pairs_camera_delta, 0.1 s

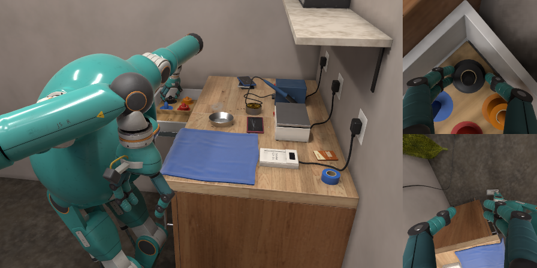R -112 142 666, 1 88 47, -90 -19 38, 50, tips 0 -34 145, 12 33 146, -12 33 146. L -172 -202 1908, -17 72 67, 82 -28 51, 59, tips 0 37 146, 12 -36 147, -12 -41 146. Base. Camera 757, -1 -88 -47

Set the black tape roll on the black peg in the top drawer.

R: position x=+0 y=+0 z=+0 grip=+1 thumb thumb_x=+0 thumb_y=+0 thumb_z=+0 index index_x=+0 index_y=+0 index_z=+0 middle middle_x=+0 middle_y=+0 middle_z=+0 | L: position x=+0 y=-5 z=-3 rotation rx=+0.1 ry=+0.0 rz=-0.1 grip=+1 thumb thumb_x=+0 thumb_y=+0 thumb_z=+0 index index_x=+0 index_y=+0 index_z=+0 middle middle_x=+0 middle_y=-3 middle_z=+0
